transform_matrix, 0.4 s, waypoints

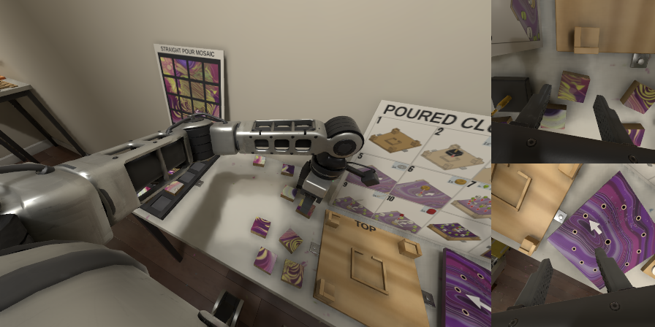R 296 -324 131, 0 0 -100, 69 -72 0, 58. L 417 -18 51, 0 0 -100, -98 22 0, 58. Base. Head 25 44. Camera 114 35 434, 65 30 -69, 42 -91 0
right matrix: 0.721 0.692 0.001 0.296 0.692 -0.721 0.003 -0.324 0.003 -0.002 -1.000 0.131; gripper: 0.058
left matrix: -0.216 -0.976 0.001 0.417 -0.976 0.216 0.002 -0.018 -0.002 0.000 -1.000 0.051; gripper: 0.058
base: 0.000 0.000 0.000
head: 0.436 0.767

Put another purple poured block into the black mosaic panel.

right matrix: 0.721 0.693 -0.001 0.297 0.693 -0.721 0.003 -0.324 0.001 -0.003 -1.000 0.131
left matrix: -0.215 -0.977 0.000 0.417 -0.977 0.215 0.002 -0.017 -0.002 0.001 -1.000 0.018
head: 0.434 0.767
